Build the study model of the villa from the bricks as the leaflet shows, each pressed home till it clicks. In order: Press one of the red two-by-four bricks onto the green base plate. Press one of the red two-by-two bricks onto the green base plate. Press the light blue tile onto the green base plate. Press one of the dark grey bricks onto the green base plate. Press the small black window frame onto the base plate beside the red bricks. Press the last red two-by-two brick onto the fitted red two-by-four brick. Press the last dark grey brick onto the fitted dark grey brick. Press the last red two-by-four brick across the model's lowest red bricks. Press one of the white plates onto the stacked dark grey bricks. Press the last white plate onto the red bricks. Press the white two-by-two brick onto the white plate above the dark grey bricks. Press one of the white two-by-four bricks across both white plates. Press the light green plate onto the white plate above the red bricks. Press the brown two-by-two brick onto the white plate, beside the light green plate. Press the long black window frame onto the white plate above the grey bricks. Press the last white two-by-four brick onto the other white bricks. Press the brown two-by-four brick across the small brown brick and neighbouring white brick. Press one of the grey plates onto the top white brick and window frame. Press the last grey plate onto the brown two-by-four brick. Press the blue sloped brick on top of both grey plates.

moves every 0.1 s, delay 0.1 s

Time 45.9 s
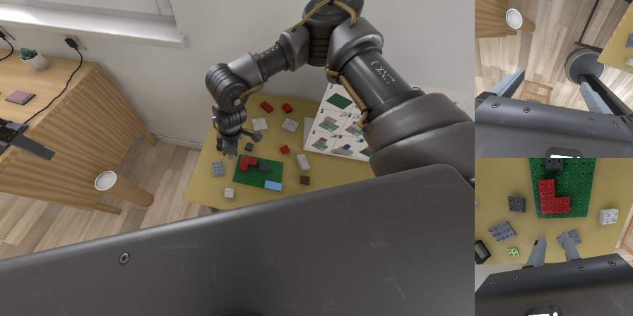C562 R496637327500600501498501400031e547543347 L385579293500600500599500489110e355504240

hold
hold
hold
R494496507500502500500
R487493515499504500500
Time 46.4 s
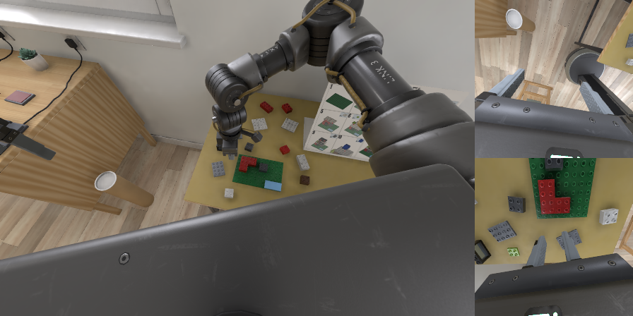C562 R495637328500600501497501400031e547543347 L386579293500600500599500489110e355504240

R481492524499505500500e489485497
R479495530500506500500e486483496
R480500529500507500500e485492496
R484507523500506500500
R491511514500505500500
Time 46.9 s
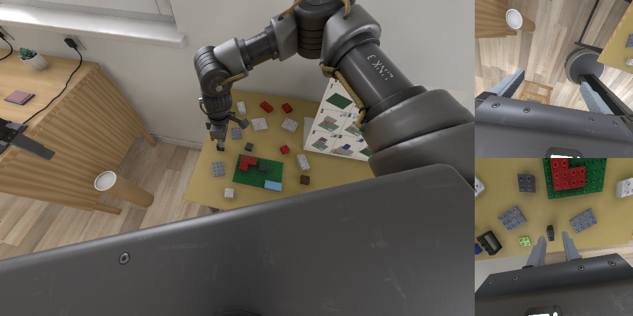C562 R486636340500600499487500401031e540539345 L386579293500600500599500489110e356504240

R496512506
R499507501
R500503500501501501500
hold
hold
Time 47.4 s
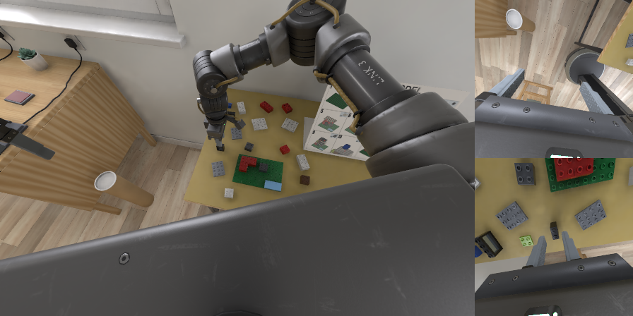C562 R485639342500600500484500401031e539542345 L386579293500600500599500489110e356504240

hold
R497511500
R494522500500501499500
R495526500
R498522500
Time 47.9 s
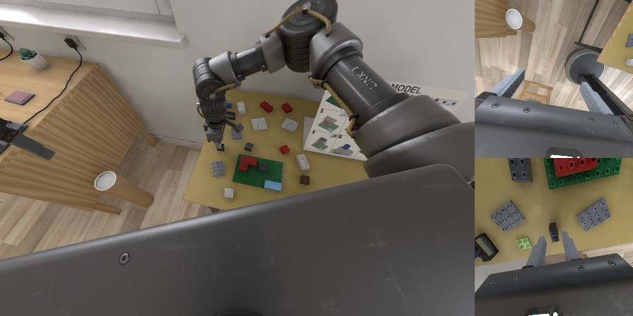C562 R483646342501600500483500401031e536547344 L386579293500600500599500489110e356504240

R500515500
R501508500
hold
hold
R500500500500500500468
hold
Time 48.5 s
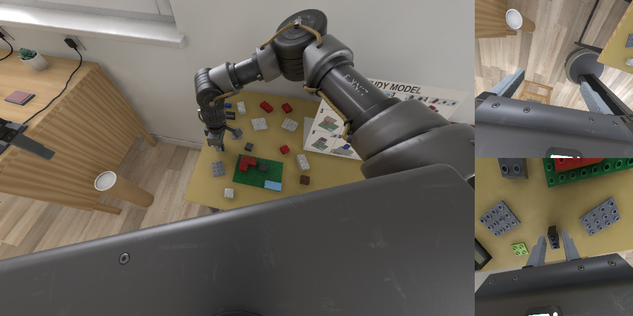C562 R483650342501600500483500401031e536551344 L386579293500600500599500489110e356504240

hold
hold
hold
hold
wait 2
R502488498500500501500
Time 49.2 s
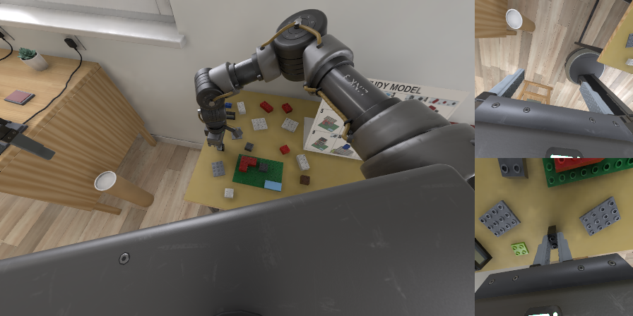C562 R483650342501600500483500401015e536551344 L386579293500600500599500489110e356504240

R505476495
R515472485500501500500e516476505
R526476474
R535481469499501500500
R540485467499501500500
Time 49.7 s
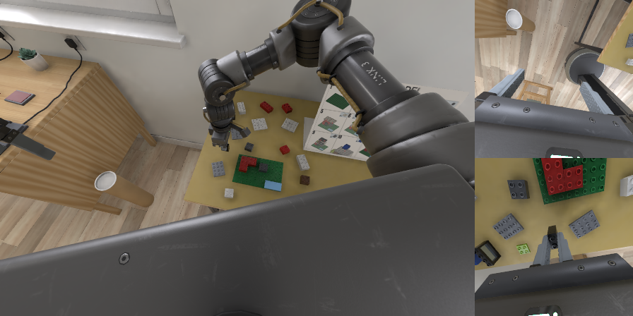C562 R493639333500600500482500402015e546542347 L386579293500600500599499489110e356504240

R542489468
R542493468
R538499469499501500500
R532506472e514505501
R522512481499501499500
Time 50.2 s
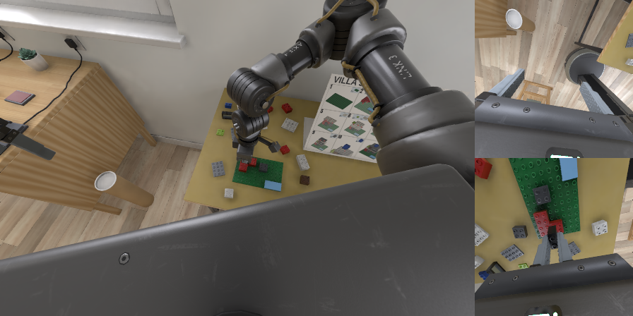C562 R512637318499600500480500402015e558541348 L386579293500600500599500489110e355504240

R511514490
R504509497
R501503499
hold
hold
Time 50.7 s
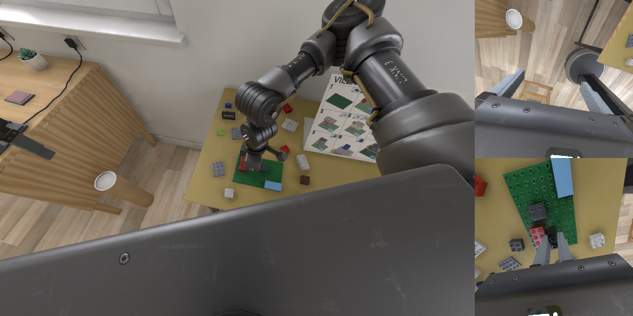C562 R516640315500600499480499402015e559544348 L386579293500600500599500489110e356504240

R500500500
R500503500501500500500
R500508501
R500512500
R500514500
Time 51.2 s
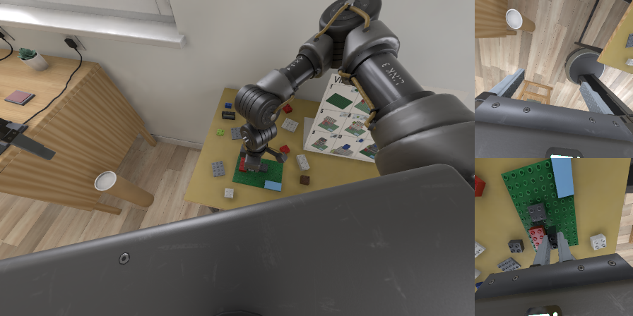C562 R516643315500600500480500402015e558547349 L386579293500600500599500489110e356504240

R500513500
R500509500
R499505500
R498503500
R498502501
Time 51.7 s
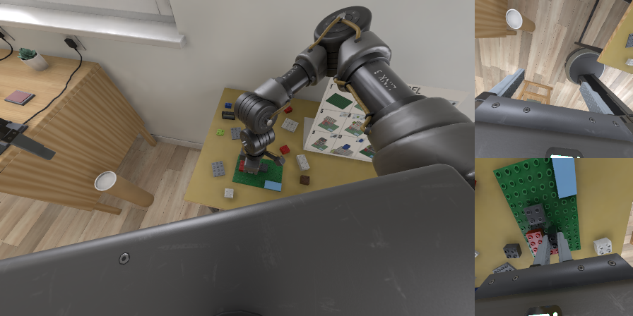C562 R515647315500600500480500402015e558551348 L386579293500600500599500489110e355504240

hold
R499501500
hold
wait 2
R500501500
R500502500
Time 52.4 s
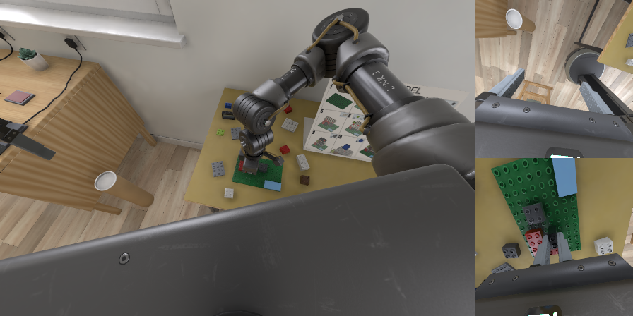C562 R515648315500600500480500402015e557552348 L386579293500600500599500489110e355504240

R500503500
R500505500
R500506500
R500506500
hold
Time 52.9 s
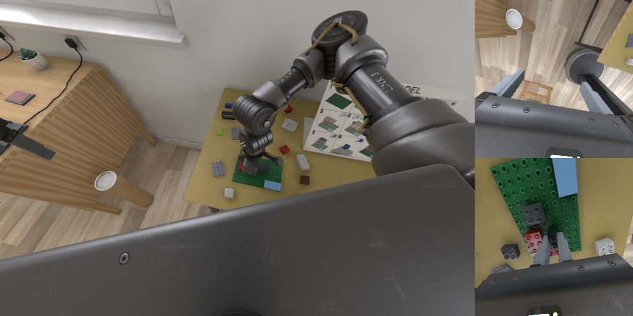C562 R515649316500600500480500402015e557553349 L386579293500600500599500489110e355504240

hold
hold
R501503500
R501500500500500500510
R501500500500500500508
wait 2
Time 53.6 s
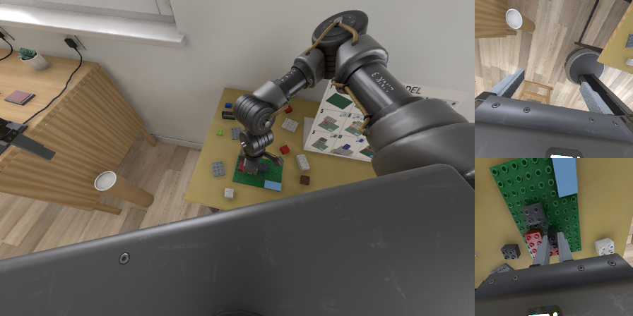C562 R515649315500600500480500402023e558553348 L386579293500600500599500489110e356504240

hold
hold
R500486500
R501473501499499499500
R506466505499495499500
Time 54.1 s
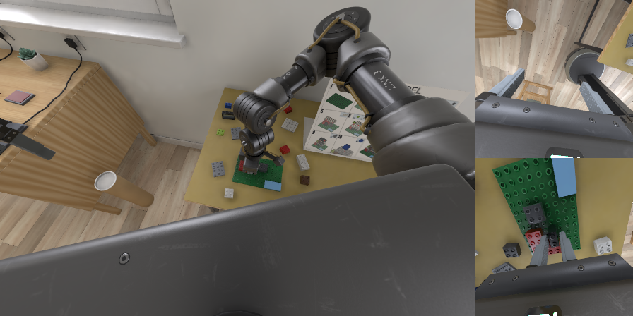C562 R515644315500600500480500402023e558548348 L386579293500600500599500489110e355504240

R515469509500489500525
R527479517500485500500e537476499
R537491524500483500500
R543500529499482500500
R544505529500482500500
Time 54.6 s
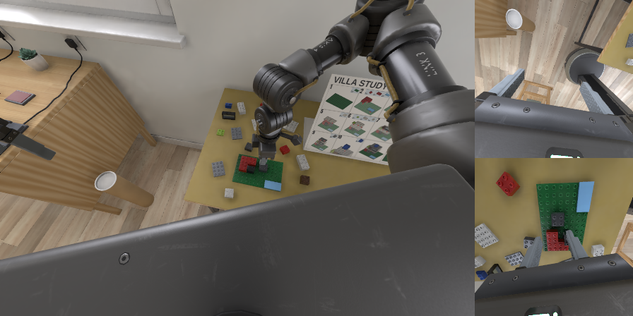C562 R529635325500600500506500400048e578539348 L386579293500600500599500489110e355504240

R545507529500482500500
R544508528500482500500
R540510526500483500500e543503485
R534513522501486500500
R523515515501489499500
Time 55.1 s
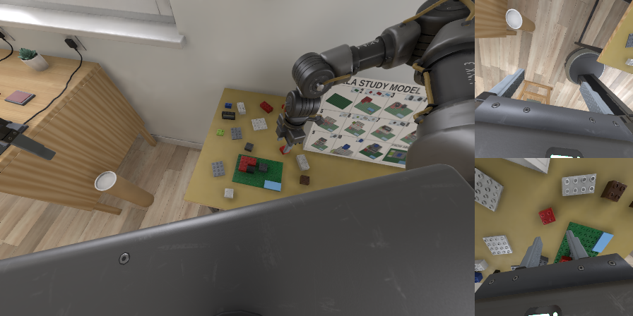C562 R550640339500600500535500406048e603541341 L386579293500600500599500489110e355504240

R511515507500493499500
R503509502
hold
hold
hold
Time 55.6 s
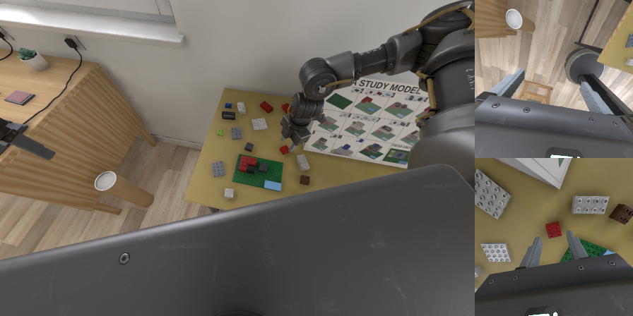C562 R553644341501600499541499409048e605544340 L386579293500600500599500489110e356504240

R500500500
R500506500500499501500
R499516500501499501500
R500522500501499501500
R500522500
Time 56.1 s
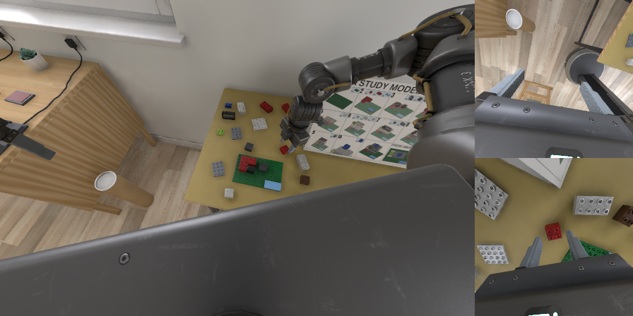C562 R553649341500600500542500409048e605548340 L386579293500600500599500489110e355504240

R500517500
R500511500
R500505500
hold
hold
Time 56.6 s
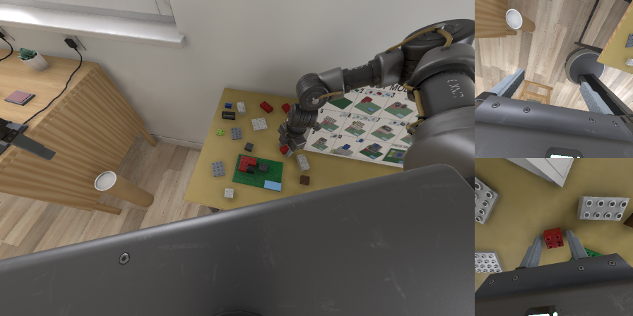C562 R553654341500600500542500409048e604552340 L386579293500600500599500489110e355504240

R500500500500500500468
hold
hold
hold
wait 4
R498488499500495500500
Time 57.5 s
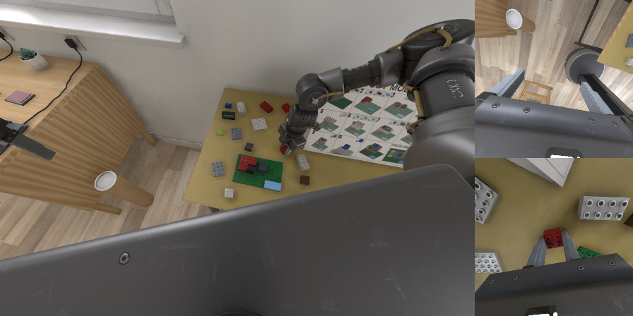C562 R553654341500600500542500409030e604552340 L386579293500600500599500489110e355504240

R495476497500490500500e496479503
R483468492500481500500e484474507
R471469486500475499500
R461473482500471499500
R458478480499470500500
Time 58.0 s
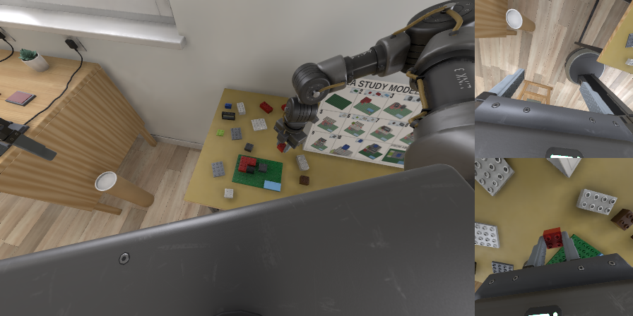C562 R544643337500600501567501425030e594542344 L386580293500600500599500489110e355505240

R455484479499470500500
R455489481500472500500
R457496483500475500500
R462502486500478500500e454501504
R474509490500483500500e470505503
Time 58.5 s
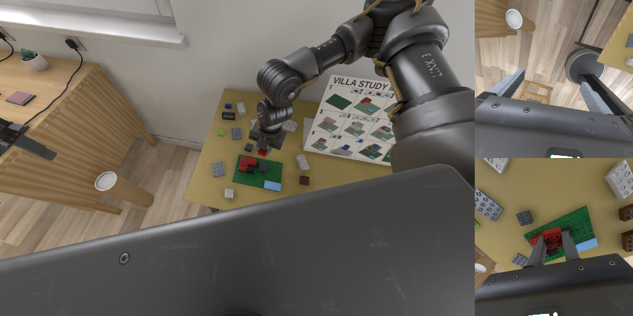C562 R522637327500600500594500466030e569540349 L386580293500600500599500489110e355505240

R487511495500489500500e485507502
R496508498500495501500
R500503500
hold
hold
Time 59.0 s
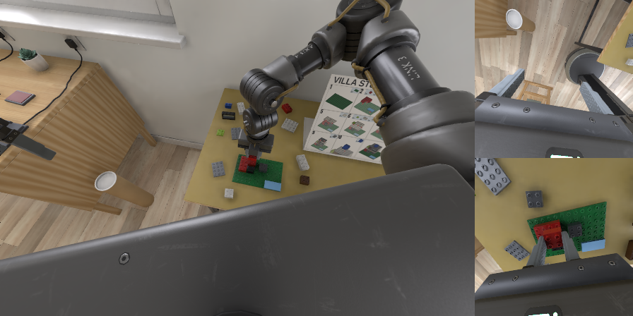C562 R517640325500600500598500480030e565542349 L386579293500600500599500489110e355504240

hold
R500502499499500500500
R500506498
R500513499
R500517500
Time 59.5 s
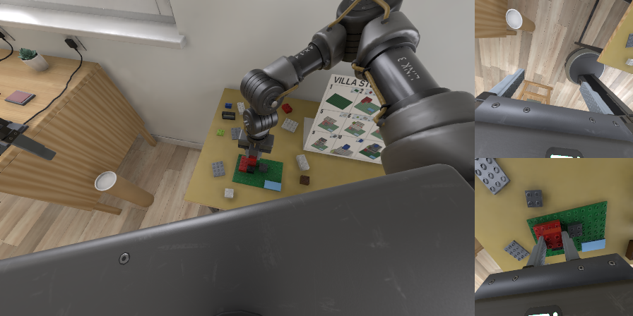C562 R517641325500600499598500480030e565544349 L386579293500600500599500489110e355504240

R500514500
R500509500
R501505500
R501504500
hold
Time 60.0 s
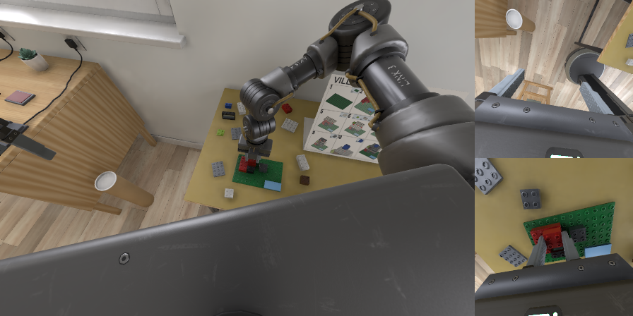C562 R517647325500600499598500480030e565548349 L386579293500600500599500489110e355504240

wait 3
R500500501
R500501500
hold
R500501499
R500502500
R500504500
R500505500
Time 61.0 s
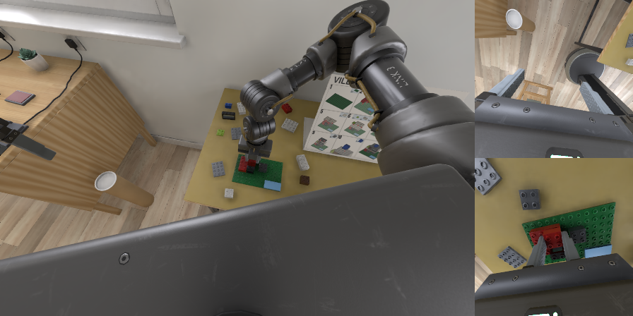C562 R517647325500600500598500480030e565549349 L386579293500600500599500489110e355504240

R500507500
R500509500
hold
hold
hold
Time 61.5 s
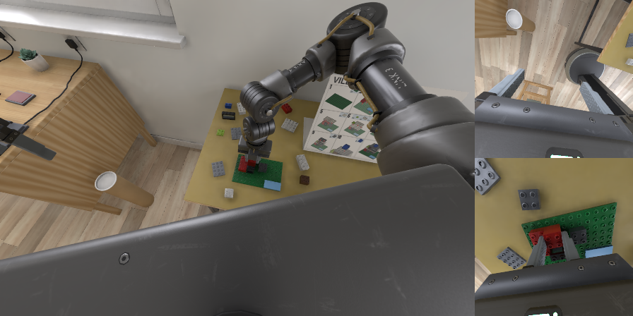C562 R517648325500600500598500480030e564550349 L386579293500600500599500489110e355504241

R500504500
R501501500500500499511
R501500500
hold
hold
hold
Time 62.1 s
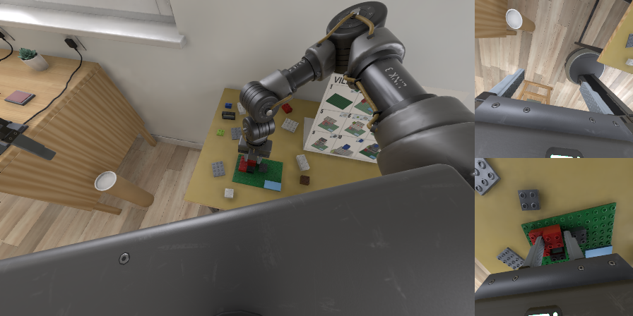C562 R517648325501600500598499480041e564549349 L386579293500600500599500489110e355504240

hold
hold
R499488500500500501500
R500476501500501501500
R500469506500503501500e507472499
R500472513499505500506e507473498
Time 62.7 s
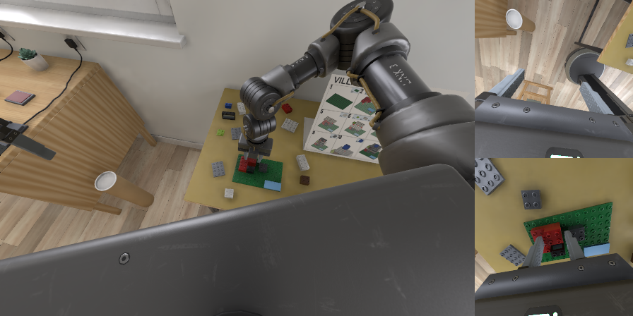C562 R517642325500600500598500479041e566543349 L386579293500600500599500489110e355504240

R498483528499507500500
R498496539500509500500
R497510539500509500500
R497518531500507500500
R498520518500505500500
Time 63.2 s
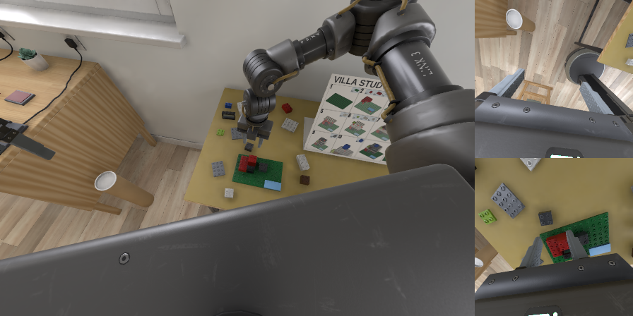C562 R516638341499600499594500466047e569541348 L386579293500600500599500489110e355504240

R499516508501504500500
R500510501
hold
R500501500500500500500
R500500500
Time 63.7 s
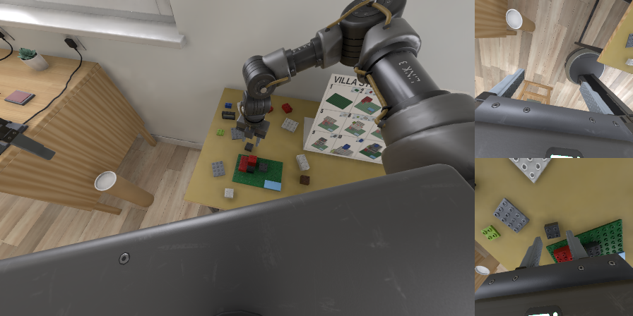C562 R515644344500600500592500462047e568545349 L386579293500600500599500489110e355504240

hold
R499505500
R497514500
R497521499
R498521500
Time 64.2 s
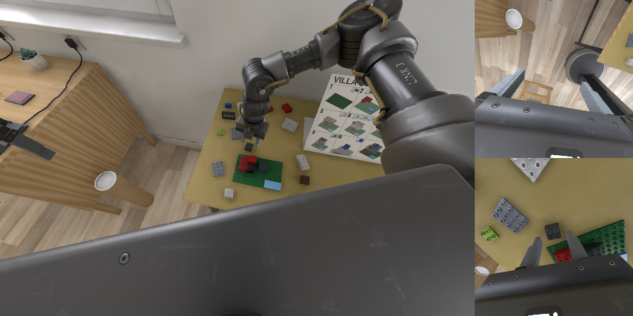C562 R514648344500600499592500462047e567549349 L386579293500600500599500489110e355504240

R500517500e494509500
R500511500e495503500
R500505500e497502500
Re499502500
hold
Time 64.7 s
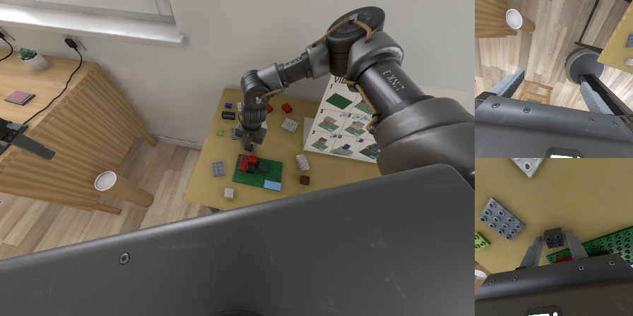C562 R514654344500600499592500462047e565552349 L386579293500600500599500489110e355504240

R501500500500500500468
hold
hold
hold
hold
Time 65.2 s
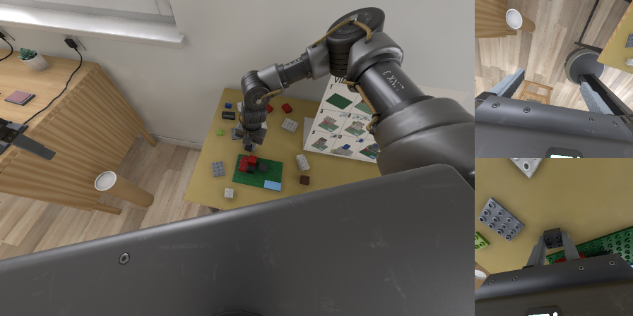C562 R514654344500600499592500462030e565551349 L386579293500600500599500489110e355504240

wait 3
R500487500501500500500
R500474500501502500500
R501468498501511500500
R502469495500522500500
R505471491499529500500
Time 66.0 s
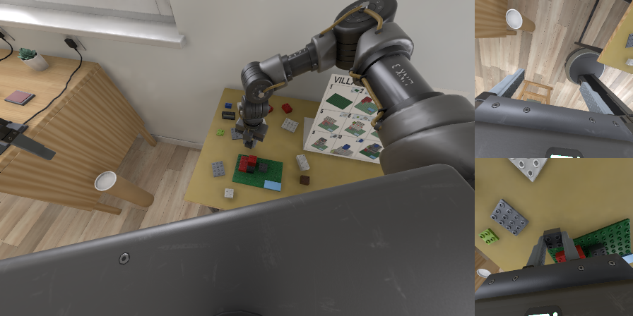C562 R515644343500600501588501452030e568544349 L386579293500600500599500489110e355504240

R507472486499532500500
R510475481500532500500
R513479476500532499500
R515485473499532499500e507482498
R515490471499532500500e502480497
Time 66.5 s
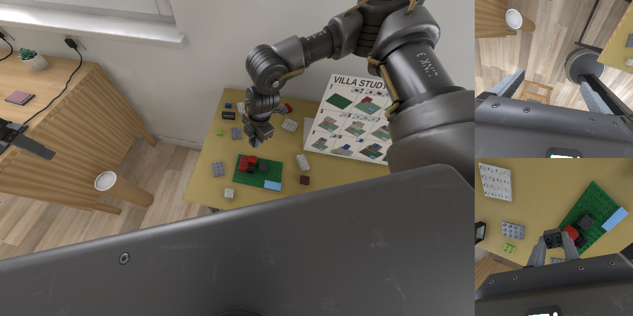C562 R519631335500600501548501412030e573537348 L386579293500600500599500489110e355504240

R515499470499531500500e503490499
R515507470499531500500e500504500
R513516474500529500500
R510520482500525500500
R506520490499519500500
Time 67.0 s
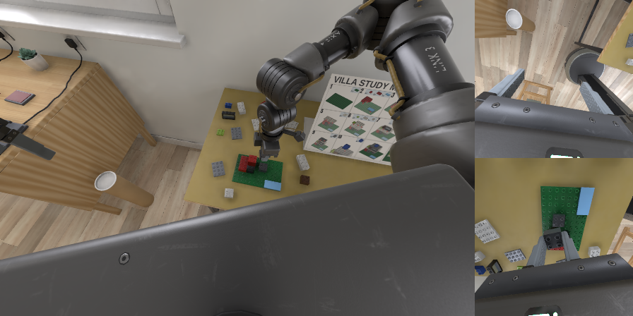C562 R527634320500600501497501400030e573539348 L386579293500600500599500489110e355504240

R502514496500513500500
R500508499500507500500
hold
hold
hold
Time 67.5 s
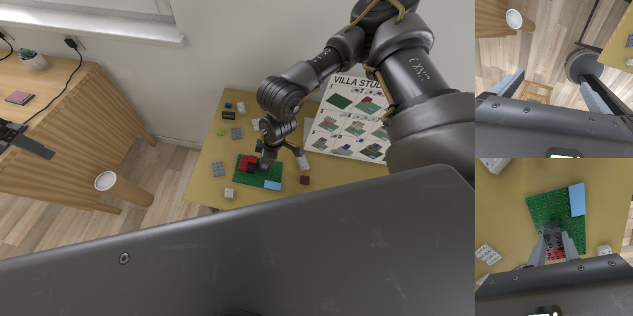C562 R528639319500600500480500402030e573543348 L386579293500600500599500489110e355504240

R500505500500500501500
R500511500
R500514501500501501500
R500514501
R500511500
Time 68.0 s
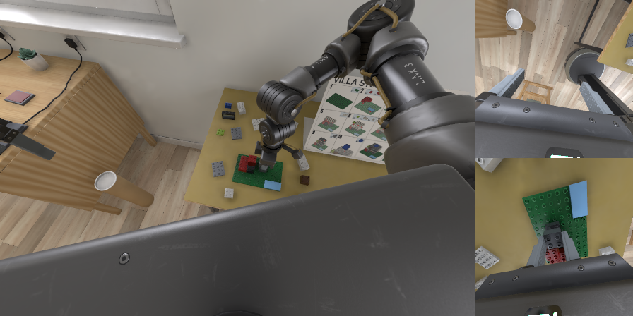C562 R528644319499600500479500402030e574548348 L386579293500600500599500489110e355504240

R500507499
R500504500
R500503500
R500502500
hold
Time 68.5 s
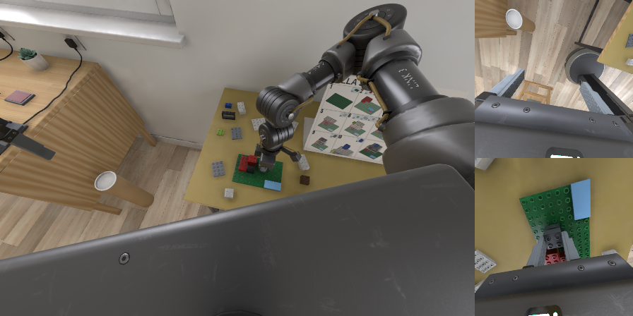C562 R528647319499600500479500402030e573550348 L386579293500600500599500489110e355504240

hold
R500501500
R500502500
R500504500
R500506500
R500507500
R500508500
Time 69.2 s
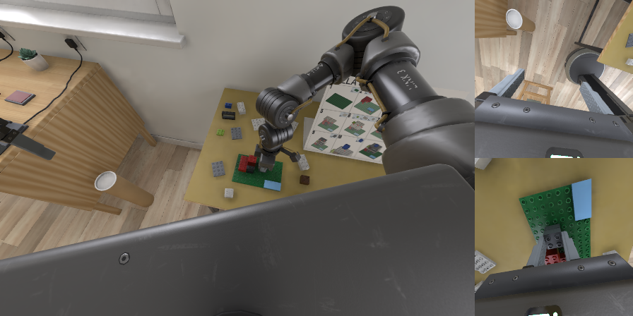C562 R528648319499600500480500402030e573551349 L386579293500600500599500489110e355504240

R501507500
hold
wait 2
R501504500
R501501500500500500511
R501500500
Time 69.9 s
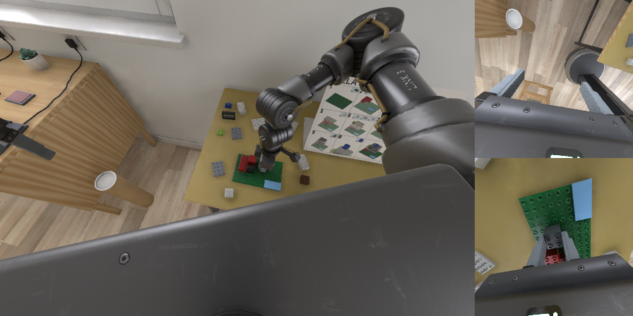C562 R528648319499600500480500402030e574551349 L386579293500600500599500489110e356504240

hold
hold
hold
hold
hold
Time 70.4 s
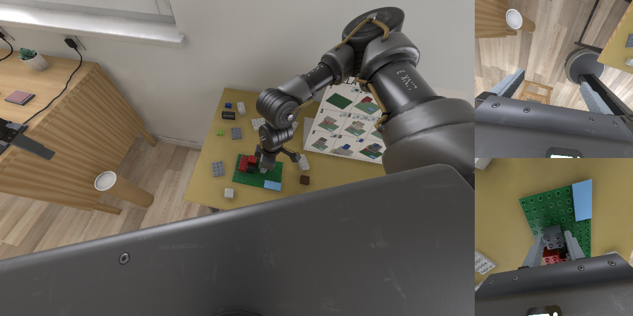C562 R528648319499600500480500402041e574551349 L386579293500600500599500489110e355504240

R500486500
R500473502500499499500e498471500
R501468512500494499500
R502473524500490499538
R504480539500487500500
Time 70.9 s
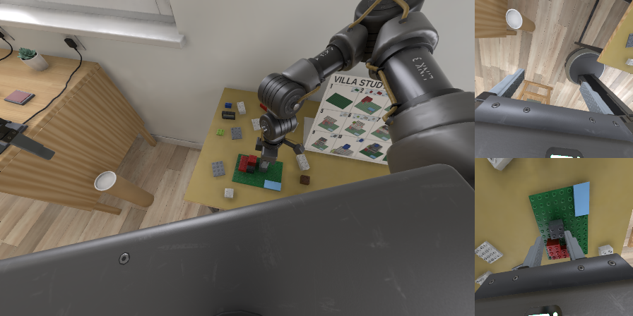C562 R528636324500600500487500401041e576539348 L386579293500600500599500489110e356504240

R506489549500486500500
R507495554500485500500
R507498555500484500500e512494497
R507499554500484500500e506494498
R507500554501484500500e499498500
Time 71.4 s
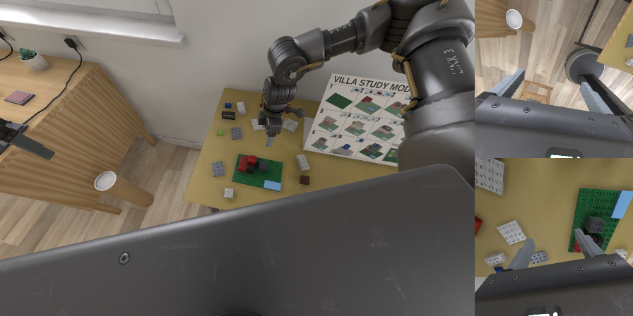C562 R531633350500600499514499401079e584535346 L386579293500600500599500489110e355504240

R507502555501484500500e496499501
R508503555501484500500
R508505555501484500500
R507505554501484500500
R507507553501483500500
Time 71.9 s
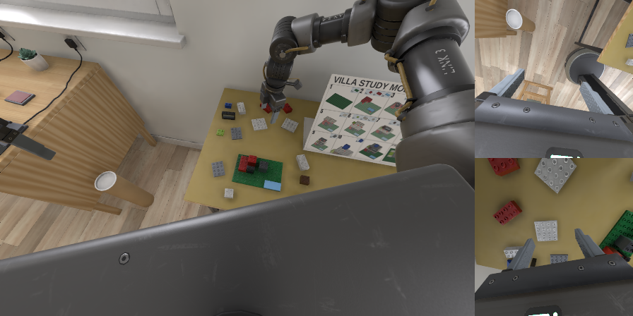C562 R535635379500600499541500409079e579537347 L386579293500600500599500489110e355504240

R507509553501483500500
R507513548501485500500e467522504
R505516541501487500500e465529503
R503517528501490500500e471528502
R501516515501493499500e479523499
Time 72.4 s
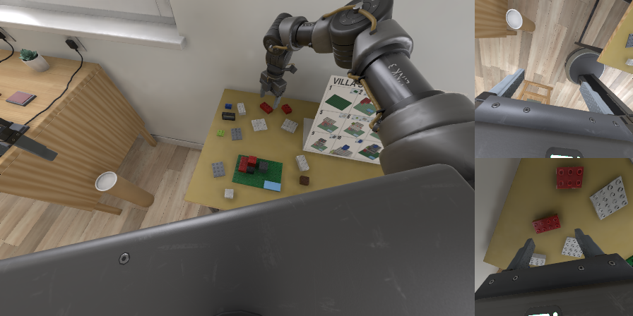C562 R537642401499600500563500422079e562548349 L386580293500600500599500489110e355505240

R501510505501496499500
R500504501
hold
hold
hold
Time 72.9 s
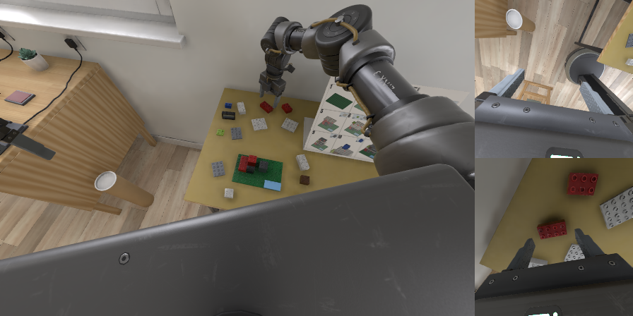C562 R537644403500600500565500424079e560551349 L386579293500600500599500489110e355504240

R499510501
R499519503499501500500
R499523502
R499520501
R500514500
